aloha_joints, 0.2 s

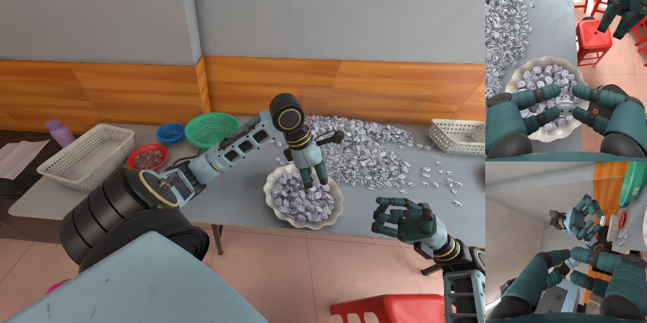R joints 42 -6 -12 40 116 -100 86, 496 51 929, -32 87 39, -13 37 -92, 0, tips 1 0 132, 19 13 106, -19 13 105, -19 -13 105. L joints 24 38 -10 119 63 -97 79, 482 197 891, 32 -41 -85, -74 -67 5, 12, tips 19 15 109, 19 -14 109, -19 -16 110, -19 16 110. Torso joints 607. Camera 105 63 1309, 44 54 -72, 77 -64 0
[0.414, 0.666, -0.171, 2.082, 1.094, -1.701, 1.383, 0.11, 0.019, 0.015, 0.109, 0.019, -0.014, 0.109, -0.019, -0.016, 0.110, -0.019, 0.016, 0.110, 0.735, -0.102, -0.211, 0.699, 2.023, -1.747, 1.495, 0.00, 0.001, 0.000, 0.132, 0.019, 0.013, 0.106, -0.019, 0.013, 0.105, -0.019, -0.013, 0.105, 0.607]

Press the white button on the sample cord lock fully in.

[0.464, 0.625, -0.314, 2.002, 0.848, -1.722, 1.637, 0.11, 0.019, 0.015, 0.109, 0.019, -0.014, 0.110, -0.019, 0.008, 0.087, -0.019, -0.008, 0.087, 0.741, -0.098, -0.209, 0.688, 2.023, -1.756, 1.492, 0.00, 0.001, 0.000, 0.132, 0.019, 0.013, 0.106, -0.019, 0.013, 0.106, -0.019, -0.013, 0.106, 0.607]
